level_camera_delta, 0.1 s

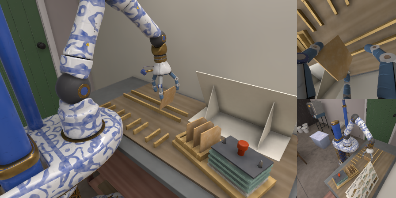R 62 417 857, 10 99 -9, 25 6 97, 114, tips 0 -70 146, 50 29 148, -58 36 146. Base. Camera 1360, -2 47 88, 100 4 0

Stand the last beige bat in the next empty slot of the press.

R524490447494510492485t500508501i500500500m508489501 B500500500
